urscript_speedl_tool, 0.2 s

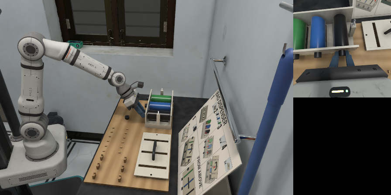R -18 655 938, 55 83 -8, -13 -1 -99, 21. Base. Camera 1551, 0 51 86, 100 0 0

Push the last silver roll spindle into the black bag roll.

speedl(in_tool([-0.001, 0.001, 0.003, 0.03, -0.01, 0.02]), a=5)
rq_move(172)
set_base([0.000, 0.000, 0.00])
